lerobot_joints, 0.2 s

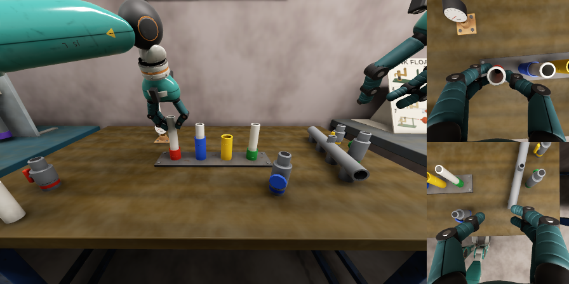R joints 53 79 -23 125 -106 90 -37, 468 -307 228, 42 1 -91, 1 -100 0, 44, tips 0 -31 145, 12 30 146, -12 30 147. L joints 75 39 -48 87 -129 88 -45, 615 125 127, 40 -2 -92, -13 -99 -4, 17, tips 0 18 144, 12 -17 146, -12 -17 146. Torso joints 463. Base. Head 0 25. Camera 198 0 263, 91 0 -42, 0 -100 0
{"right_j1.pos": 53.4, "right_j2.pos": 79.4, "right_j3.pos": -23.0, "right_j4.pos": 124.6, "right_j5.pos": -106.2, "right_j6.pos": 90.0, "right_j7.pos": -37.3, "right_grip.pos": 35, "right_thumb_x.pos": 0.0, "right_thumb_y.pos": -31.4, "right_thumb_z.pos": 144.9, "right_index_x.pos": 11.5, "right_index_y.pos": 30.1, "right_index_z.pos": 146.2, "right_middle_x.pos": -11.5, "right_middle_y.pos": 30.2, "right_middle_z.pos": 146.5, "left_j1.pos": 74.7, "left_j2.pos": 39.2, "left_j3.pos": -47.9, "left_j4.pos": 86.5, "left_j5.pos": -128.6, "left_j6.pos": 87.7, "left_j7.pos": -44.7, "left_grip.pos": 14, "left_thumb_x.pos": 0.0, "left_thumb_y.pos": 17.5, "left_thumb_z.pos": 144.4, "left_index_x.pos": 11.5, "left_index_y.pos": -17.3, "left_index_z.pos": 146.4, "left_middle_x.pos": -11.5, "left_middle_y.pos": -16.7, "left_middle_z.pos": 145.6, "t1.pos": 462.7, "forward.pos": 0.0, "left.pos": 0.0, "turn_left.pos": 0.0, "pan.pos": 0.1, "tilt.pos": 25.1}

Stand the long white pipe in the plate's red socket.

{"right_j1.pos": 53.6, "right_j2.pos": 79.6, "right_j3.pos": -22.8, "right_j4.pos": 124.7, "right_j5.pos": -106.0, "right_j6.pos": 90.1, "right_j7.pos": -37.2, "right_grip.pos": 35, "right_thumb_x.pos": 0.0, "right_thumb_y.pos": -31.5, "right_thumb_z.pos": 144.8, "right_index_x.pos": 11.5, "right_index_y.pos": 30.2, "right_index_z.pos": 146.1, "right_middle_x.pos": -11.5, "right_middle_y.pos": 30.4, "right_middle_z.pos": 146.5, "left_j1.pos": 74.9, "left_j2.pos": 39.3, "left_j3.pos": -48.0, "left_j4.pos": 86.3, "left_j5.pos": -128.2, "left_j6.pos": 88.0, "left_j7.pos": -44.9, "left_grip.pos": 16, "left_thumb_x.pos": 0.0, "left_thumb_y.pos": 19.5, "left_thumb_z.pos": 144.4, "left_index_x.pos": 11.5, "left_index_y.pos": -19.3, "left_index_z.pos": 146.4, "left_middle_x.pos": -11.5, "left_middle_y.pos": -18.7, "left_middle_z.pos": 145.6, "t1.pos": 462.3, "forward.pos": 0.0, "left.pos": 0.0, "turn_left.pos": 0.0, "pan.pos": 0.1, "tilt.pos": 25.0}
